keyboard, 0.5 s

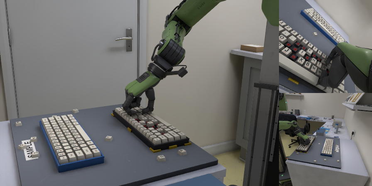R -3 328 894, -7 99 12, -91 -1 -40, 11, tips 18 27 107, 18 63 108, 6 43 68, -10 41 60. Base. Camera 364, 0 28 96, 100 -1 0

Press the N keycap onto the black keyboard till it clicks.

> d10 r7 w4 i6 e5 l1 z3 thumb -1 1 -1 index 0 2 -1 middle 0 0 5 ring 0 0 4
